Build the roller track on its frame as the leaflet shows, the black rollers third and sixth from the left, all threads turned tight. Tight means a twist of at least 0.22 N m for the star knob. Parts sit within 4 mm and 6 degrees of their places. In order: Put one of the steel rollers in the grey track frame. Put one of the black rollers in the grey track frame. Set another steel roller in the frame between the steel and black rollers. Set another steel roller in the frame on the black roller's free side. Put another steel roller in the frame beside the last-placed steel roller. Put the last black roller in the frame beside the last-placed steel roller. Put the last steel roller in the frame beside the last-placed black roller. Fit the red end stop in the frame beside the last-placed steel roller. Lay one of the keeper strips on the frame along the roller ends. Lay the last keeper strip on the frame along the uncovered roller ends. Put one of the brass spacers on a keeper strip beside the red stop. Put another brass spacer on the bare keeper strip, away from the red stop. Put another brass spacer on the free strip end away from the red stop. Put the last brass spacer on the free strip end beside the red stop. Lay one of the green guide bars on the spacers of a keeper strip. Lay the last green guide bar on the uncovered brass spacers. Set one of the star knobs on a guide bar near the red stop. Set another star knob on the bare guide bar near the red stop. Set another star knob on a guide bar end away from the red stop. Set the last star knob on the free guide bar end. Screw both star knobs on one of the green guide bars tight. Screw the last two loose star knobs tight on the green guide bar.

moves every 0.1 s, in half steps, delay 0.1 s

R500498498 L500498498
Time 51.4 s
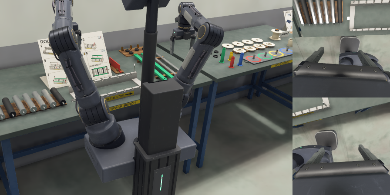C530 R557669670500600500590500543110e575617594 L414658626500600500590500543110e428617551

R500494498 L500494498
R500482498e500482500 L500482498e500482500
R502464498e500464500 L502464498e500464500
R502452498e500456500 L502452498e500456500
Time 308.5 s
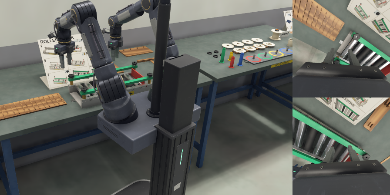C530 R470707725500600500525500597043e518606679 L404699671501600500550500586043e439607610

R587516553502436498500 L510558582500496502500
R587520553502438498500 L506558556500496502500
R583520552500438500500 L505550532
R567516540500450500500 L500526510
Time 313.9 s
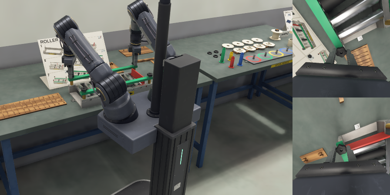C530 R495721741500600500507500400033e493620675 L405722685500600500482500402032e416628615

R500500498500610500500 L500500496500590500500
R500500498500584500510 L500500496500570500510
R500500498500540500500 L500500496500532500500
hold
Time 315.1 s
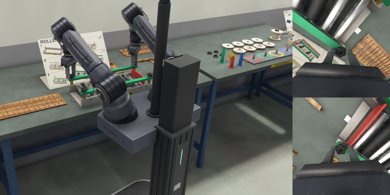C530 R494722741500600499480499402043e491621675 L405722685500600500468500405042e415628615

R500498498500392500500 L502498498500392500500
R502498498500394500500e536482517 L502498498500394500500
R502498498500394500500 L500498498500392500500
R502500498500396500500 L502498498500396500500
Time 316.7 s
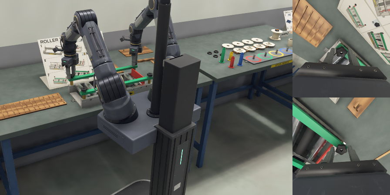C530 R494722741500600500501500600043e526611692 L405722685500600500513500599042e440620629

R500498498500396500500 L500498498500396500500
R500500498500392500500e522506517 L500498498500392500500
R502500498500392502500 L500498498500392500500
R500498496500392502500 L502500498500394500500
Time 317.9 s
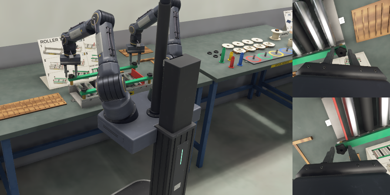C530 R495722742500600500405500470043e539614699 L405722685500600499402500481042e456623639

R500498496500500500486 L500498498502502500486
hold
L500500496500500500500
hold
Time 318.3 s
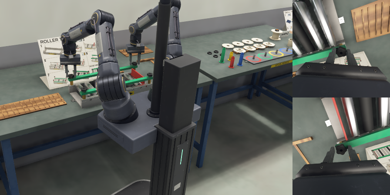C530 R495722741500600499405500470036e539614699 L405722685500600500402500482033e456623639

hold
L500500496500500500495
R500500498502524500500 L500500496500524500500
R500500498502566500495e478494489 L500500496500566500500
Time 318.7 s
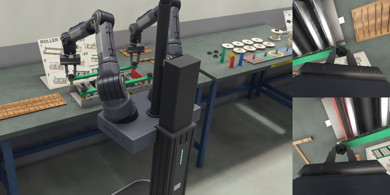C530 R495722741500600500403500477033e539614699 L405722685500600500401500489032e455623639

R500500498500596500500 L500500496500596500500
R500500498500606500500 L500500496500606500500
R500500498500606500500 L500500496500606500500
R500500498500606500500 L500500496500608500500
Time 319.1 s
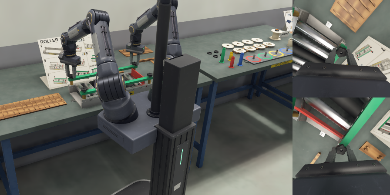C530 R495722741500600500409500541033e535612696 L405722685500600500415500552032e450621636

R502500498500608500500 L500500496500608500500
R502500498500608500500e464498483 L500500496500606500500
R502500498500608498500 L500500496500606500500
R502500498500606498500 L500500496500608500500
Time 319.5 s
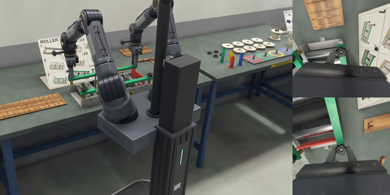C530 R495722741500600500477500597033e527611692 L405722685500600500489500599032e441620630

R502500498500606500500 L500500496500606500500
R502500498500608500500 L500500496500606500500
R502500498500606498500 L500500496500606500500
R502500498500606498500 L500500496500606500500
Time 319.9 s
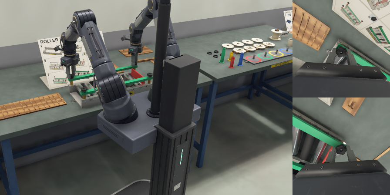C530 R495722741500600500555500584033e521611688 L405722685500600500564500576032e435620626

R502500498500606500500 L500500496500606500500
R502500498500606500500e454508483 L500500496500608500500
R502500496500606500500 L500500496500606500500
R502500496500606500500 L500500496500606500500
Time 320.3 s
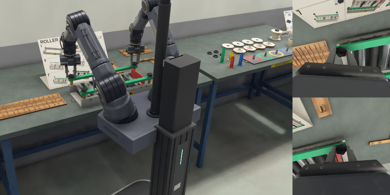C530 R495722741500600500598500518033e512612684 L405722685500600500600500506032e428621622

R502500496498606500500 L500500496500606500500
R500500496500606500500 L500500496500606500500
R500500496500606498500 L500500496500606500500
R500500496498604500500 L500500496500604500500
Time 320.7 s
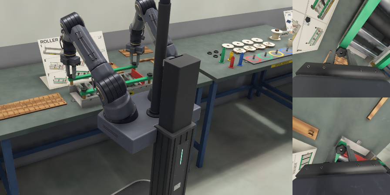C530 R495722741500600500582500442033e504614680 L405722685500600500574500433032e423624619

R502500496500608500500e452526483 L500500496500608500500
R502500498500604498500 L500500496500606500500
R500500498500606498500 L500500496500606500500
R500500498500604500500 L500500496500604500500
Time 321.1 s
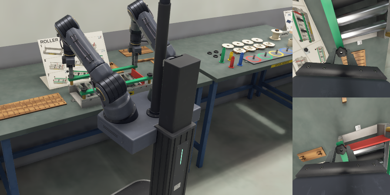C530 R495722741500600500513500401033e495619676 L405722685500600500501500400032e417627616

R500500498500604500500 L500500496500604500500
R500500498500604500500 L500500496500604500500
R500500498500580500510e466530491 L500500496500580500510
R500500498500540500500 L500500496500540500500
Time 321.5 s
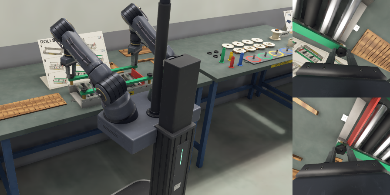C530 R495722741500600500444500417033e488625673 L405722685500600500434500425032e413630614

hold
hold
R502498498
hold
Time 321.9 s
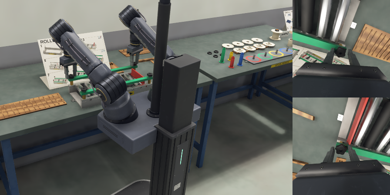C530 R494722741499600500440500420043e487625673 L405722684500600500431500428042e413630614

R502498498500476500500 L502498500500476500500
R502498498500432500500 L502498500500432500500
R502500498500404500500 L502498500500404500500
R502500500500396500500 L502498498500396500500
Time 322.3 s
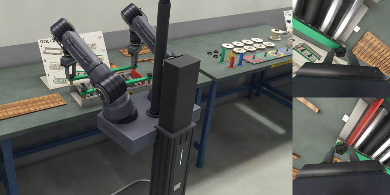C530 R494722741500600500479500402043e491621675 L405722685500600499467499406042e415628615

R502498500500392500500 L502498498500392500500
R502498498500396500500e534482517 L502500498500396500500
R502498498500396500500 L502500498500396502500
R500498498500394500500 L502498498500394500500
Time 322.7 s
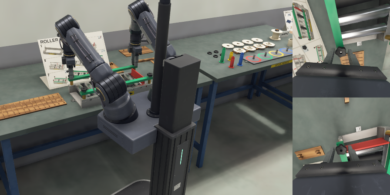C530 R495722741500600500557500418043e500616679 L405722685500600500546500411042e420625618

R502498498500394500500 L502496500500392500500
R502498498500396500500 L500498500500396500500
R502498498500394500500e533490519 L500500498500396500500
R500498498500394500500 L502498496500394500500
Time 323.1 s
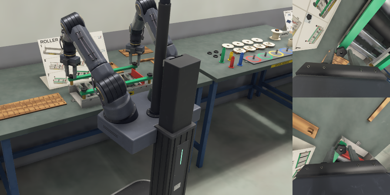C530 R495722741500600500597500475043e507613682 L405722685500600500593500462042e424623620

R500500496500396500500 L502498498500394500500
R502500498500396500500 L500498500500394500500
R502498500500396500500 L500498498500394500500
R500496500500394500500 L502500498500394500500
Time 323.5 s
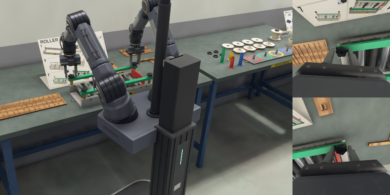C530 R495722741500600500580500560043e517611687 L405722685500600500587500550042e431621624

R500498498500392500500e527500519 L502500498500394500500
R500500498500392500500 L500498498500394500500
R500498496500396500500 L500498498500394500500
R502498498500396500500 L502498498500394500500
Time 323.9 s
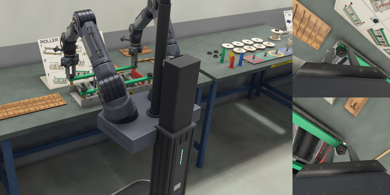C530 R494722741500600500511500599043e524611691 L405722685500600500523500597042e438620628

R502498498500394500500 L502498498500396500500
R500498498500394500500 L500500498500394500500
R500498498500396500500 L500500498500394500500e537508525
R500498498500392500500e522508515 L500498498500392500500
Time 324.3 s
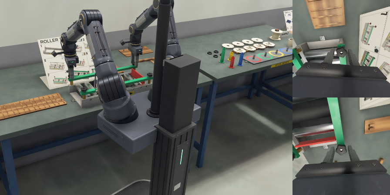C530 R495722741500600500437500577043e531612694 L405722685500600500446500584042e445620632

R500498498500392500500 L502498498500394500500
R500498496500396500500 L500498496500396502500
R500498496500396502500 L500500496500394502500
R500500498500392502500 L500498498500392500500
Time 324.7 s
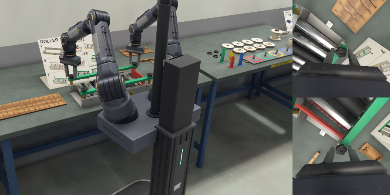C530 R494722741500600500400500507043e537613697 L405722685499600500402499519042e453622637

R502500498500418500500 L500500498500418500500
R500498498500462500500 L500500498500462500500
R498498498500490500500
hold
